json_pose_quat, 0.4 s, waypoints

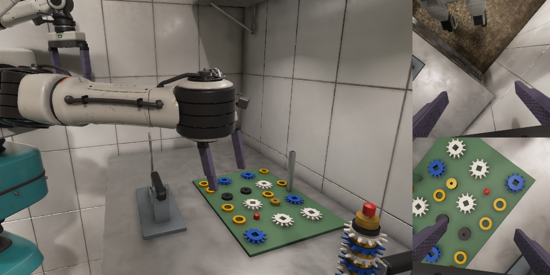R 382 -491 966, 3 -20 -98, -96 26 -9, 128. L 427 107 1200, 0 0 -100, 0 100 0, 128. Base. Camera -247 -697 1272, 88 38 -29, 39 -92 -1
{"right": {"position": [0.382, -0.491, 0.966], "rotation": [0.047, 0.603, -0.791, 0.091], "gripper": 0.128}, "left": {"position": [0.427, 0.107, 1.200], "rotation": [0.000, -0.001, 1.000, 0.000], "gripper": 0.128}, "base": [0.000, 0.000, 0.000]}

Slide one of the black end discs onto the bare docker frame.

{"right": {"position": [0.416, -0.480, 0.962], "rotation": [0.111, 0.752, -0.631, 0.158]}}
